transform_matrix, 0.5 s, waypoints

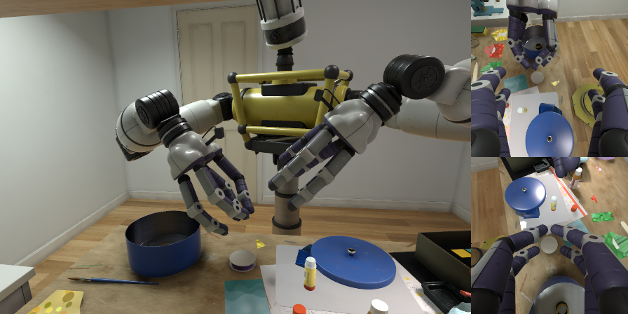R 672 125 139, -9 64 -76, 99 15 0, 5, tips 29 -16 235, 29 15 234, -29 39 234, -29 -39 235. L 570 225 226, 22 -69 -69, -95 -31 0, 202, tips 30 117 234, 29 -117 235, -29 -117 235, -29 117 235. Camera 1173 451 430, -82 -53 -24, -54 84 -2
right matrix: -0.116 0.989 -0.094 0.672 0.755 0.149 0.638 0.125 0.645 0.003 -0.764 0.139; gripper: 0.005; thumb: 0.029 -0.016 0.235; index: 0.029 0.015 0.234; middle: -0.029 0.039 0.234; ring: -0.029 -0.039 0.235
left matrix: 0.208 -0.952 0.224 0.570 -0.659 -0.305 -0.687 0.225 0.723 -0.005 -0.691 0.226; gripper: 0.202; thumb: 0.030 0.117 0.234; index: 0.029 -0.117 0.235; middle: -0.029 -0.117 0.235; ring: -0.029 0.117 0.235

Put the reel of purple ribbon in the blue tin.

right matrix: -0.090 0.992 -0.091 0.667 0.693 0.127 0.710 0.143 0.715 0.001 -0.699 0.117; thumb: 0.029 -0.015 0.234
left middle: -0.029 -0.116 0.235; ring: -0.029 0.116 0.235
